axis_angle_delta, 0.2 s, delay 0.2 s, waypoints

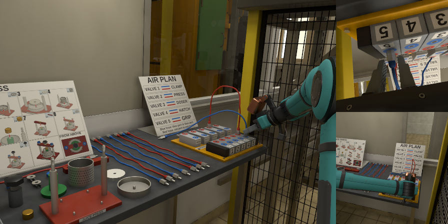R 535 -722 74, 79 -12 -60, 13 99 -2, 22. Base. Camera 99 385 402, 61 -76 -22, -78 -63 4

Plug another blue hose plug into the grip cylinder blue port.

position: -0.7 0.2 0.8; rotation: -0.90 -0.42 0.10 0.6; gripper: 1.9
base: 0.0 0.0 0.0
